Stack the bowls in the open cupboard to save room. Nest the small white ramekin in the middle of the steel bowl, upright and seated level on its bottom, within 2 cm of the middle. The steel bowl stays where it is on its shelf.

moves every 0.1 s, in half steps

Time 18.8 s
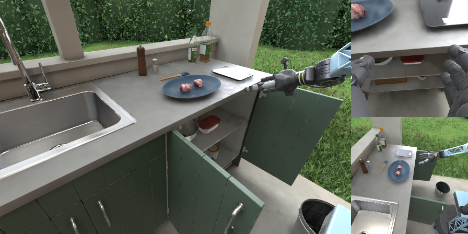C534 R604587450445550567581510558132t500421676i530577678m500577678r470577678e623483313

R500540498e500542498
R500542500e500542498
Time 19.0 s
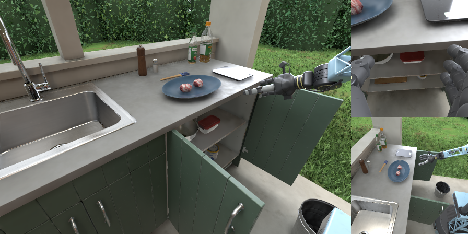C534 R604591450445550567581510558132t500421676i530577678m500577678r470577678e623487313

R500540500e500542500
R502542500e500542500
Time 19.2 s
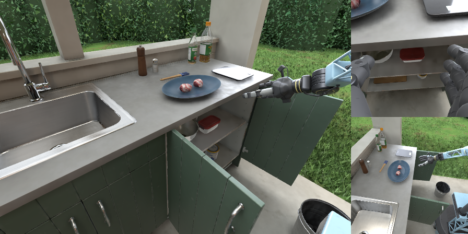C534 R604595450445550567581510558132t500421676i530577678m500577678r470577678e623492313

R500544500e500542500
R500540498e500542500
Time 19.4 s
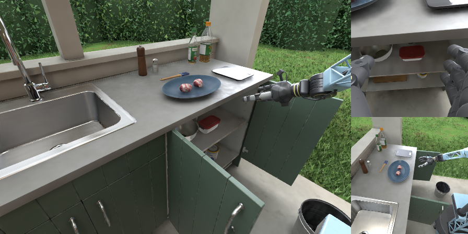C534 R604600450445550567581510558132t500421676i530577678m500577678r470577678e623496313

R500538500e500540498
R500540500e500542500
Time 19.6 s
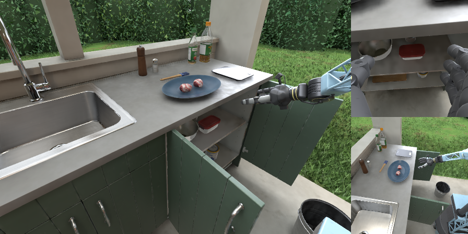C534 R604604450445550567581510558132t500421676i530577678m500577678r470577678e623500313

R500544500e500544500
R502542500e502544500
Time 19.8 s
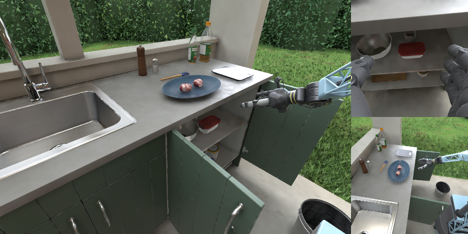C534 R604609450445550567581510558132t500421676i530577678m500577678r470577678e623505313

R501536498e501542496
R500530500e500540494
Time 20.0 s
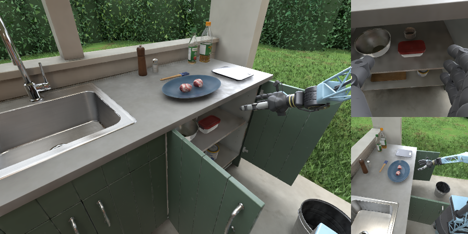C534 R604613450445550567581510558132t500421676i530577678m500577678r470577678e623509312

R498524500e501530496
R500516500e500518498
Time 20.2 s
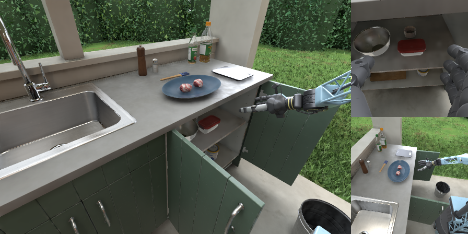C534 R604615450445550567581510558132t500421676i530577678m500577678r470577678e623513312

hold
hold
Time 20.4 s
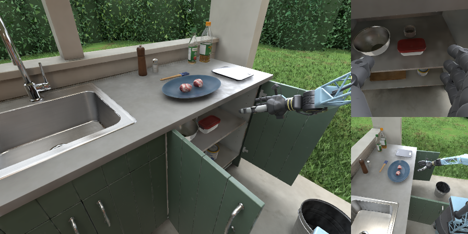C534 R604616450445550567581510558132t500421676i530577678m500577678r470577678e623514312

hold
R500504500
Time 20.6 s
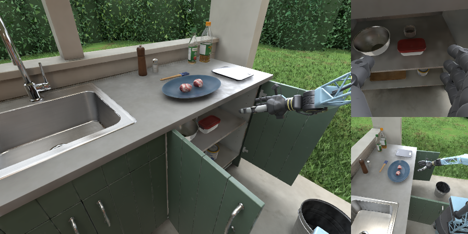C534 R604616450445550567581510558132t500421676i530577678m500577678r470577678e623513312

R500512500e500512502
R500526500e500528500
